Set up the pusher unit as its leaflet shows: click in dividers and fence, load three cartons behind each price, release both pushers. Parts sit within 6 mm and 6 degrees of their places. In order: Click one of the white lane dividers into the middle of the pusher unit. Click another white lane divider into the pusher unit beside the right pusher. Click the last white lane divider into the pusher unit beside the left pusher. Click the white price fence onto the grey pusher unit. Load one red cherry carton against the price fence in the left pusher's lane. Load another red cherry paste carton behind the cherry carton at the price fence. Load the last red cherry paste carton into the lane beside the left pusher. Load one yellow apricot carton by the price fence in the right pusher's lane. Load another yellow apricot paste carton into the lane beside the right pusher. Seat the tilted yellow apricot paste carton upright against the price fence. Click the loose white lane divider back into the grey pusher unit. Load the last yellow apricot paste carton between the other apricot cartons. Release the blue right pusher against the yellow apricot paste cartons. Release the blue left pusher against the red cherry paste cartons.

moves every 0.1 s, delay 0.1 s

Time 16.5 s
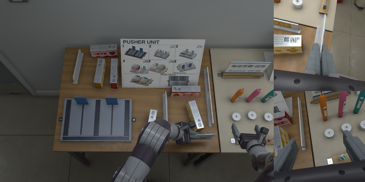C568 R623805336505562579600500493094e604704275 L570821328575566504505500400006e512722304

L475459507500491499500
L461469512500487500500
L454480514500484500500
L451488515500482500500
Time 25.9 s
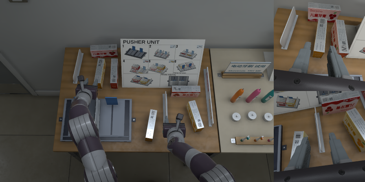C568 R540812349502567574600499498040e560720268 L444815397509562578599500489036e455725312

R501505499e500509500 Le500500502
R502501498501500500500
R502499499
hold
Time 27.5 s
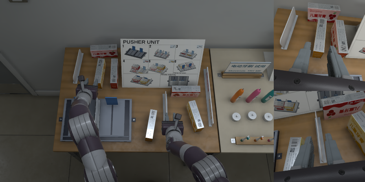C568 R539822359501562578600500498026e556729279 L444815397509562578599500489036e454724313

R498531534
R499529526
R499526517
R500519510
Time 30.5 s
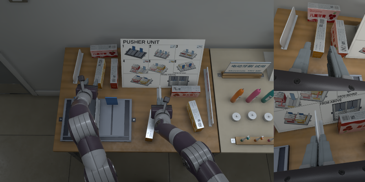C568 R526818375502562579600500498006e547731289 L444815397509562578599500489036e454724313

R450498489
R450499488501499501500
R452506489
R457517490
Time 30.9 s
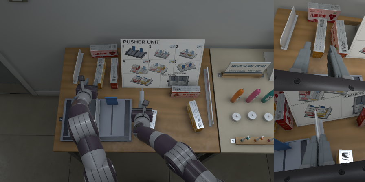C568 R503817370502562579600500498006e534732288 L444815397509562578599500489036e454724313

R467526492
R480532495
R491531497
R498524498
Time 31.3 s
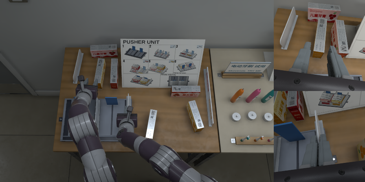C568 R487828367502562579600500498006e523745288 L444815397509562578599500489036e455724313

R501514498500499500500
hold
hold
hold
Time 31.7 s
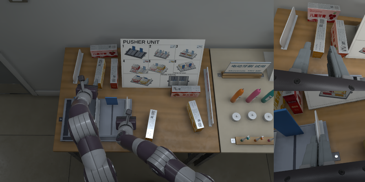C568 R486836367501562579600500499006e522751288 L444815397509562578599500489036e455724313

hold
R500504499498500497500
R498509499496500494500
R499510499497500495500
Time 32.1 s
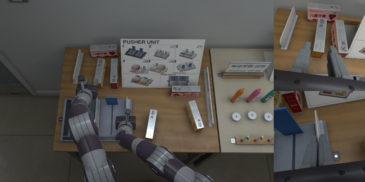C568 R486837367503563577600496499006e521751289 L444815397509562578599500489036e455724313

R500507499
R500504499
R499502501
R499501503
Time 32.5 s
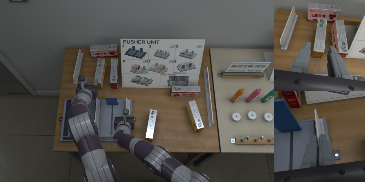C568 R485840367505565576600493499006e519754290 L444815397509562578599500489036e455724313

R499502504500500502500
R502503504502501505500
R505504503503501507500
R506506501503500505500
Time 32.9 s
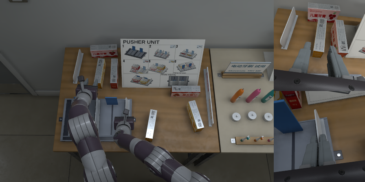C568 R485840367503564577600498498006e520755290 L444815397509562578599500489036e455724313

R505509500
R505514500
R505517500
R506518500500499499500
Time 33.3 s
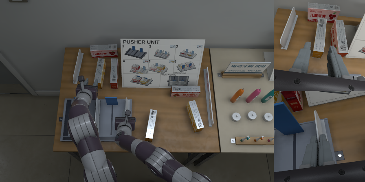C568 R485840368501562579600501498006e521756289 L444815396509562578599500489036e454724313

hold
hold
hold
R504507500499500500500
R502498500500500500500
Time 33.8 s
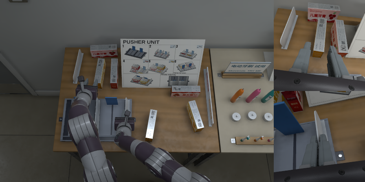C568 R485840368502561579600500498007e520757289 L444815396509562578599500489036e454724313

R501496500
hold
hold
hold
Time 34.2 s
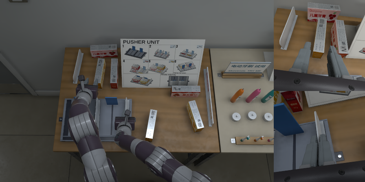C568 R485840368502561579600500497006e521755289 L445815397509562578599500489036e455724313

R503493498
R505489498500499500500
R505492498
hold
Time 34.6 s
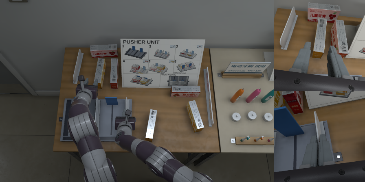C568 R486837368501561579600500498006e521753289 L444815397509562578599500489036e455724313

R501499499500500500500
hold
hold
R500502498499500499500
R500505497499500497500
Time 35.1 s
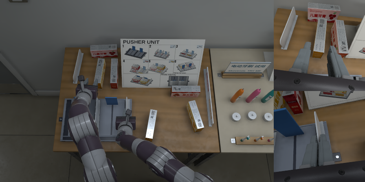C568 R486837367501561579600500499006e522752289 L444815397509562578599500489036e455724313

R500507498
R500508499
R499505500
R499503501
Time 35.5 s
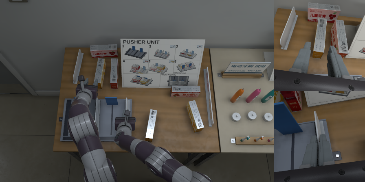C568 R485840367503561579600497498006e520755289 L444815397509562578599500489036e455724313

R499503502500500501500
R499501503501500502500
R502501503502500504500
R504503502503500506500
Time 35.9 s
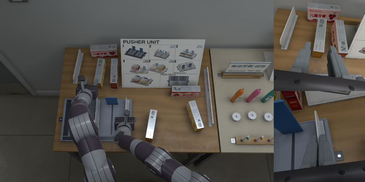C568 R485841368502561579600498498006e520757289 L444815397509562578599500489036e455724313

R504505500503500505500
R504507500502500502500
R503511500
R503514500
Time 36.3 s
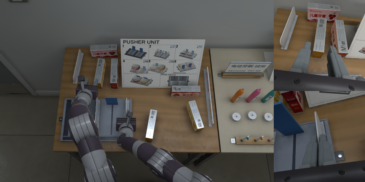C568 R485841367498558581600505498006e522757288 L444815397509562578599500489036e454724313

R503515500
hold
hold
R502506500
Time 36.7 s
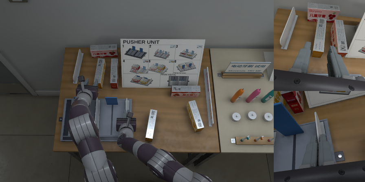C568 R486841367498558582600505498006e522758288 L445815396509562578599500489036e454724313

R501498499500500500500
R501496499
hold
hold
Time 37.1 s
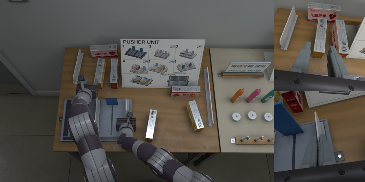C568 R486841367498558581600505498006e522757288 L444816398509562578599500489036e454724313

hold
R500497500501500500530
R500498499
R500498499500500501500
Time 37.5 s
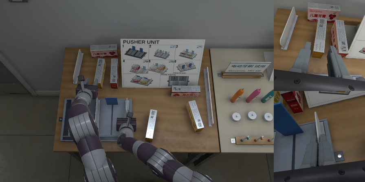C568 R486841367499558582600505498006e522757288 L444815397509562578599500489036e455724312

hold
R501500499
hold
hold
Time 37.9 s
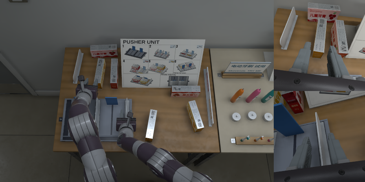C568 R485841368498558581600506498036e522757288 L444815397509562578599500489036e455724313

R501499499
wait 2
R501490499
R502480499
R506471499500501500500
R512465499
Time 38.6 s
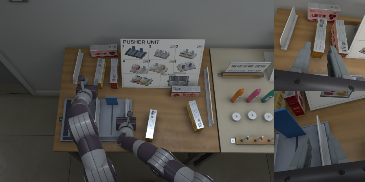C568 R485836368498558582600506498036e523753288 L444815397509562578599500489036e455724313

R525466500500503499500
R539471500499506499500
R548481500499507499500
R552490500499508498500
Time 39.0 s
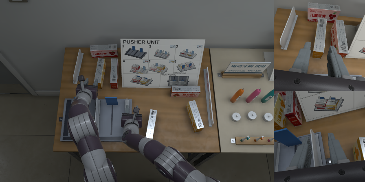C568 R496822367502558581600506494036e529739286 L444815397509562578599500489036e455724313

R554496500499508498500
R555499500499508499500
R555500499499508499500
R554500499499509498500
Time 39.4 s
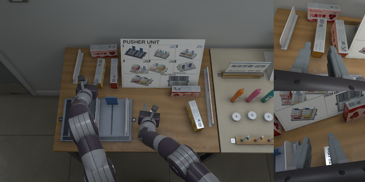C568 R519820368511559580598504483036e539733286 L444815397509562578599500489036e454724313

R554500499499509498500
R555500499499508499500
R555500499499508499500
R553500498499508499500
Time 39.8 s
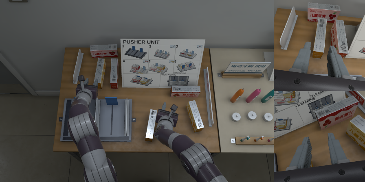C568 R542820368521560577596502471036e549730287 L444815397509562578599500489036e454724313

R548500498499507499500
R541499499499506499500
R532499499499505499500
R522500498499504499500
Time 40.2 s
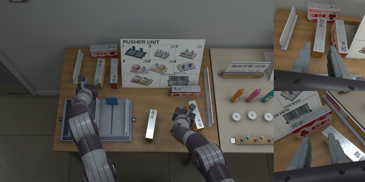C568 R563820368529561573593501462036e558728288 L444815397509562578599500489036e454724313

R512500498
hold
hold
hold
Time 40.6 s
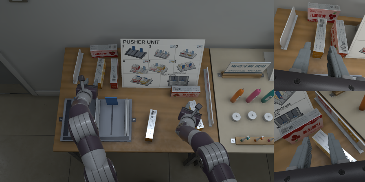C568 R569820368532562572591500459036e561728288 L444815397509562578599500489036e454724313

B501504500
B506514500
B512528500
B516540500
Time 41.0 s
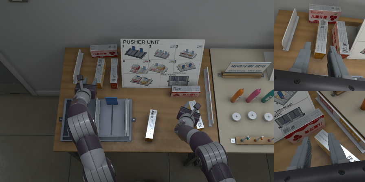C568 R566820369532562572591500459036e558728289 L442814398509562578599500489036e452724314

B519547499
B521550499
B520548500
B516540500
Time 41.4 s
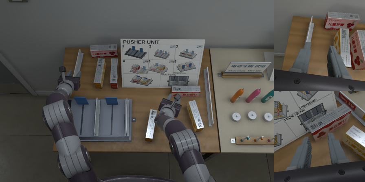C568 R544820380533562571591499459036e539728299 L420816410509562578599500488036e433724324

B512528500
B506514500
hold
hold
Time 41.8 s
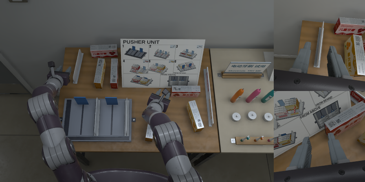C568 R534820385533562571591499459036e527728305 L410816415509562578599499488036e421723330

hold
hold
hold
hold
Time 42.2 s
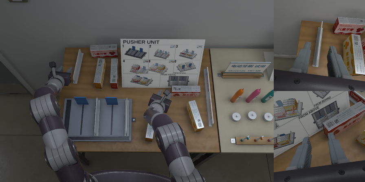C568 R535820385533562572591500459036e527728305 L411815414509562578599500488036e420724330

hold
hold
hold
L503510510500500500490
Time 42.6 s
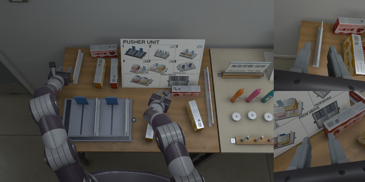C568 R535820385533562572591500459036e527728305 L411815414509562578599500488036e420724330

L506522522
L508530530
L509533533
L509535533
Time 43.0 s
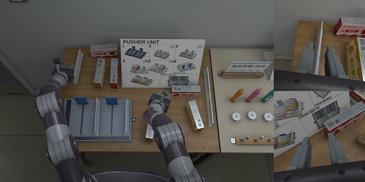C568 R535820385533562572591500459036e527728305 L413826425510562578599499488026e421734336

L508535531
L507533525
L505528517
L503520510
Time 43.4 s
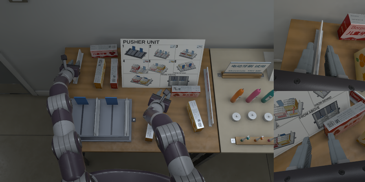C568 R535820385533562572591500459036e527728305 L416842438510562577599499488026e424756343

L501512505
L501506502
hold
hold
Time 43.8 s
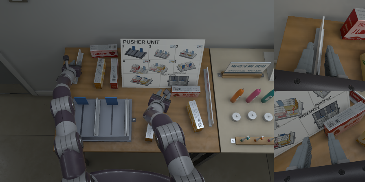C568 R535820385533562572591500459036e527728305 L416847440510562578599499488026e424765344

hold
L501499498501500501474
hold
L501498499500500500500
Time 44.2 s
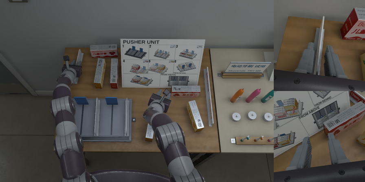C568 R535820385533562572591500459036e527728305 L416847440509562578599500488009e425766344

hold
R504499499499499501500 L500493498
R511500500496498502500 L500485498
R520501501493497503500 L501475496
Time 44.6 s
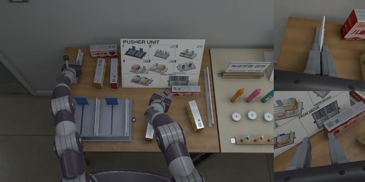C568 R536820385531563571592500460036e527728305 L416845440509562578599500488006e424765344

R528501502490495504500 L501467490
R536501502489493505500 L500465480
R543501503488492505500 L498470466500499500500
R548500505490492504500 L497479456499498500500
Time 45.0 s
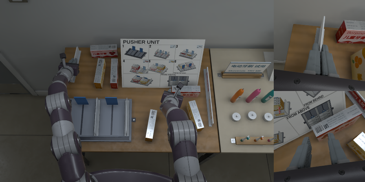C568 R550822387521575562595499468036e537724306 L415832434508561579599500489006e424750342

R549500507495491503500 L496489451
R549499508501491501500 L496496449499499499500
R549498508506492499500 L495499450500498499500
R548498508510492498500 L495500450
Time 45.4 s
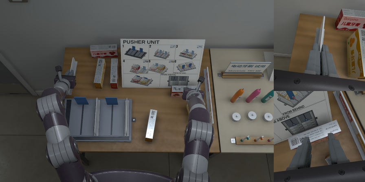C568 R572822390511579560598500481036e551728307 L413828413506561579600500492006e422734334

R547497509514492498500e520543482 L495501450500498500500e490485486
R545496509515492499500e523531493 L495501450e488486488
R541498510513493499500e524523500 L494501450499498500500e487489485
R534502508510495499500e513512502 L494502450e487493482
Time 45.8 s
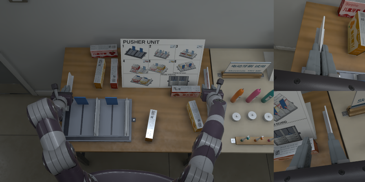C568 R593821394504567574600501494036e561744300 L411828391503561579600500495006e418727327

R523505504506497499500 L494505449500499500500
R514505501503498500500 L495510453500498499500
R505503500 L495518463500498499500
L496523474
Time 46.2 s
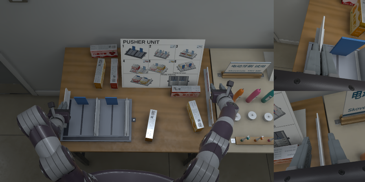C568 R602824395500562579600501500036e569750302 L408831370501562579600500498006e411726319

L498521486
L500514494
L501506497
hold
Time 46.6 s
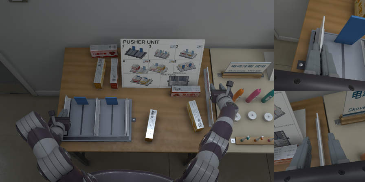C568 R602824396500562579600500499036e569751302 L408839365501562579600500498006e408734317

hold
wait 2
L499499499
hold
L499500499
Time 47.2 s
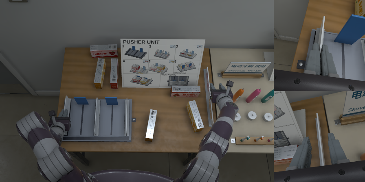C568 R602824396500561579600500499036e569751302 L408839365501562579600500499006e408734316

R499499499
hold
hold
L500502498497499496500
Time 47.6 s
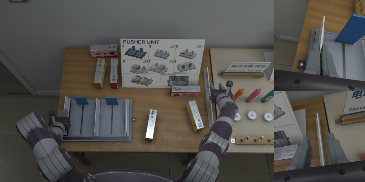C568 R602824396500562579600500499036e569751302 L407839365501562579600500499006e408735316

L499506497495499493500
L499508497497499495500
L499508499499500498500
L499504500
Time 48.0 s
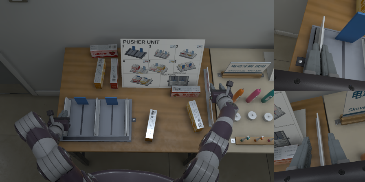C568 R602824396500561579600500499036e569751302 L407842364505565576600493500006e406735317

L498502501
L498500503500500501500
L498500503501500502500
L501501501502500504500
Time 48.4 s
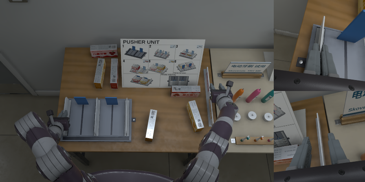C568 R602824396500561579600500499036e569751302 L406844365505565576600493500006e406737317

L503502499503500506500
R500499500 L503503498
L502505498502500501500
L501507498
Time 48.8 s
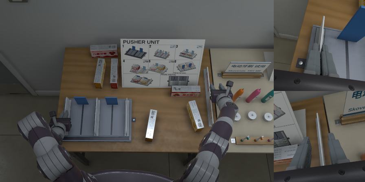C568 R602824396500561579600500499036e569751302 L407844365501563578600499499006e407739318

L501510499499500500500
hold
L501511499
hold
